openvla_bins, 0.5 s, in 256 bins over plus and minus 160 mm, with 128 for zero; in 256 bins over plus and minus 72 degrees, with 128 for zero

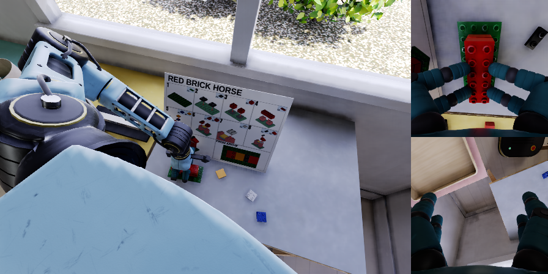R 471 303 145, 0 50 87, -77 -56 32, 112, tips 19 -66 131, 19 66 131, -19 66 131, -19 -66 131. L -75 113 720, 0 50 86, -19 85 -49, 20, tips 19 18 109, 19 -18 109, -19 -18 109, -19 18 109. Base. Head 40 60. Camera 727, 0 -50 -87

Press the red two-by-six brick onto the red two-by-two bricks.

128 129 128 128 128 128 255 128 128 128 128 128 128 128 128 128 128 128 128 128 133 135 128 128 128 11 128 128 127 128 129 127 128 128 128 128 128 126 128 128 128 128 128
